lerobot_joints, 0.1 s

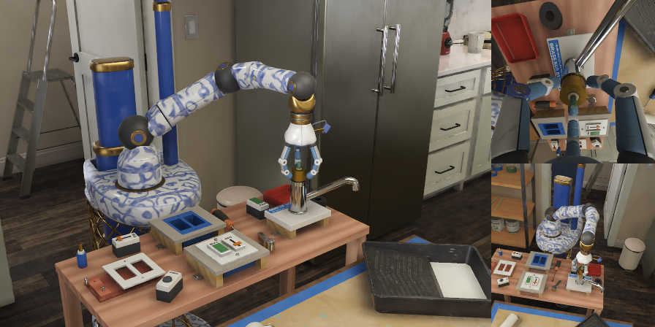R joints 100 -61 95 75 61 94 32, 460 347 172, -1 0 -100, 89 -45 -1, 48, tips 0 -32 147, 28 16 147, -28 16 146. Torso joints 517. Base. Camera 1725 -484 787, -83 43 -36, 46 89 -1
{"j1.pos": 99.7, "j2.pos": -60.9, "j3.pos": 94.6, "j4.pos": 75.5, "j5.pos": 60.9, "j6.pos": 93.7, "j7.pos": 32.3, "grip.pos": 34, "thumb_x.pos": 0.0, "thumb_y.pos": -32.2, "thumb_z.pos": 146.8, "index_x.pos": 28.1, "index_y.pos": 15.9, "index_z.pos": 146.6, "middle_x.pos": -27.6, "middle_y.pos": 15.8, "middle_z.pos": 146.2, "t1.pos": 516.9, "forward.pos": 0.0, "left.pos": 0.0, "turn_left.pos": 0.0}

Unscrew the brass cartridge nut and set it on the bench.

{"j1.pos": 99.6, "j2.pos": -63.2, "j3.pos": 91.6, "j4.pos": 75.4, "j5.pos": 63.7, "j6.pos": 95.9, "j7.pos": 59.0, "grip.pos": 34, "thumb_x.pos": 0.0, "thumb_y.pos": -32.2, "thumb_z.pos": 146.9, "index_x.pos": 27.6, "index_y.pos": 16.0, "index_z.pos": 146.5, "middle_x.pos": -27.1, "middle_y.pos": 15.4, "middle_z.pos": 146.2, "t1.pos": 516.9, "forward.pos": -0.1, "left.pos": -0.1, "turn_left.pos": 0.0}
